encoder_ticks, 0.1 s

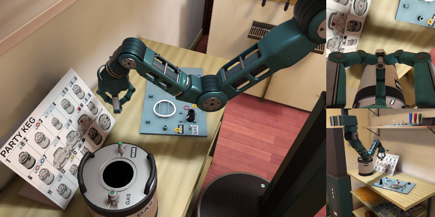R joints -11 36 95 -15 -92 -163, 592 75 1034, 1 -1 -100, -98 19 -1, 13, tips 0 -15 135, 13 7 136, -13 7 136. Torso joints 743. Base. Camera 321 665 1705, 14 -67 -73, -98 -20 0
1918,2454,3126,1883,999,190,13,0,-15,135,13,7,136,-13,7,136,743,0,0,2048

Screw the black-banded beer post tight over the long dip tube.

1845,2483,3153,1893,945,163,0,0,-8,131,1,1,127,-2,1,128,743,0,0,2048
